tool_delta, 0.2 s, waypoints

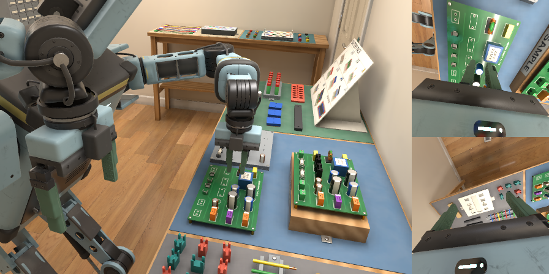R -165 305 385, 0 100 0, 33 0 94, 110. L 89 490 744, 0 100 0, 97 0 -23, 24. Base. Camera 1423, 1 47 88, 100 -2 0

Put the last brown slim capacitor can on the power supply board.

R500500500 L547518500500500500500 B500500500
